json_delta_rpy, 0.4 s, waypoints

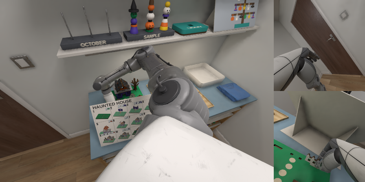R 486 -389 879, 1 -24 -97, -76 63 -17, 0, tips 17 43 134, 18 59 135, 7 48 68, -12 47 60. L 521 354 1042, 46 0 -89, -89 0 -46, 104, tips 9 10 133, 25 -112 135, 6 -113 135, -11 -113 131. Base. Head -58 47. Camera 97 -67 1570, 36 -58 -73, -85 -53 0

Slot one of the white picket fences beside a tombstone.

{"right": {"position": {"x": 0.4, "y": -0.9, "z": -5.6}, "rotation": {"roll": 0.3, "pitch": -0.1, "yaw": 0.1}, "thumb": {"thumb_x": 3.8, "thumb_y": 29.3, "thumb_z": -14.9}, "index": {"index_x": 5.9, "index_y": -27.8, "index_z": -15.1}, "middle": {"middle_x": 0.0, "middle_y": -0.1, "middle_z": 0.3}, "ring": {"ring_x": 0.5, "ring_y": -0.7, "ring_z": 0.3}}, "left": {"position": {"x": -0.3, "y": -0.5, "z": 0.4}}, "base": {"forward": 0.2, "left": 0.1, "turn_left": 0.0}, "head": {"pan": 0.5, "tilt": 0.0}}
